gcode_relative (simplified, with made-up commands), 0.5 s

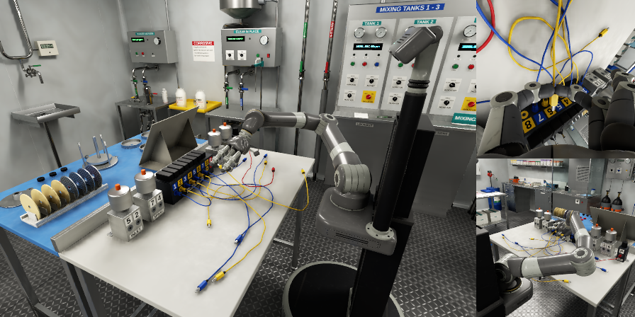R 594 102 97, 27 59 -76, -11 80 59, 0, tips 0 -14 158, 30 107 170, 0 8 160, -30 106 170. Base. Camera 48 1048 668, 41 -81 -42, -90 -45 -2

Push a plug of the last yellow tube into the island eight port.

G91 G1 X55.7 Y-49.7 Z-40.1 A1.8 B2.2 C-5.9 S0.4
